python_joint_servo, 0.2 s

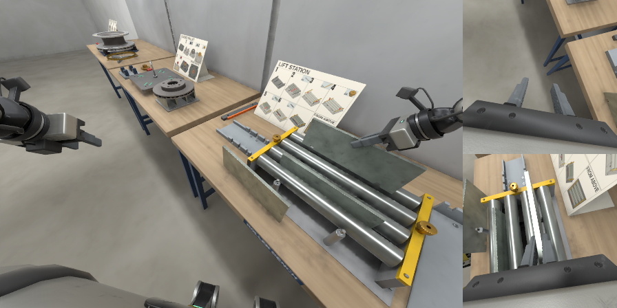R joints 54 59 -45 89 -89 71 -33, 541 -292 188, 37 48 -80, 79 -61 0, 10. L joints 76 112 -74 134 -109 66 51, 339 454 231, 50 21 -84, 38 -93 0, 46. Torso joints 432. Base. Head 11 46. Camera 120 16 502, 68 14 -72, 20 -98 0
right.servo_j([0.950, 1.033, -0.777, 1.546, -1.545, 1.244, -0.575])
right.gripper.move(0.010)
left.servo_j([1.330, 1.953, -1.288, 2.344, -1.902, 1.159, 0.889])
left.gripper.move(0.046)
torso.move(0.432)
base.move(0.000, 0.000, 0.000)
head.move(0.200, 0.801)

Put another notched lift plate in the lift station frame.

right.servo_j([0.900, 1.031, -0.785, 1.539, -1.553, 1.192, -0.601])
right.gripper.move(0.000)
left.servo_j([1.330, 1.957, -1.290, 2.345, -1.903, 1.156, 0.887])
